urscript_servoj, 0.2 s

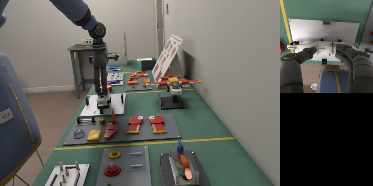R joints 146 2 -110 115 -48 44 -64, 493 186 80, 0 -2 -100, 6 -100 2, 58, tips 0 -42 176, 15 39 178, -15 39 178. Torso joints 340. Base. Camera 728 -858 398, -6 95 -32, 100 4 -6
servoj([2.5536, 0.0399, -1.9198, 2.0117, -0.8391, 0.7612, -1.1187])
rq_move(157)
set_thumb([0.000, -0.042, 0.176])
set_index([0.015, 0.039, 0.178])
set_middle([-0.015, 0.039, 0.178])
set_torso([0.340])
set_base([0.000, 0.000, 0.0000])

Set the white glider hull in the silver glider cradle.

servoj([2.5534, 0.0358, -1.9300, 2.0196, -0.8234, 0.7497, -1.1094])
rq_move(182)
set_thumb([0.000, -0.020, 0.171])
set_index([0.015, 0.022, 0.175])
set_middle([-0.015, 0.022, 0.175])
set_base([0.000, 0.000, -0.0002])
